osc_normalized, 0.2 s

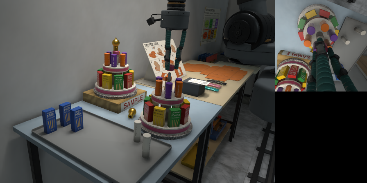R 465 -25 261, 0 0 -100, -86 51 0, 31. Base. Camera 113 723 447, 52 -78 -34, -82 -57 4

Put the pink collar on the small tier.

[0.000, 0.000, 0.000, 0.000, 0.000, 0.000, 0.60, 0.000, 0.000, 0.000]
